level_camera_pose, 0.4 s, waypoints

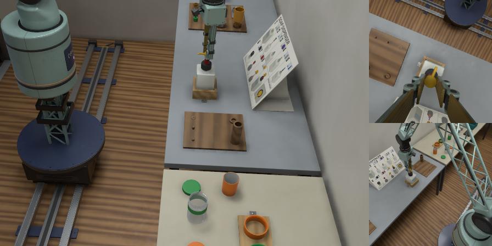R 144 980 1517, 0 100 0, -22 0 98, 32. Camera 1946, 3 68 73, 100 -4 0
R536745629500600500478500598032

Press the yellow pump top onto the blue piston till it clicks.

R536746629500600500478500598023
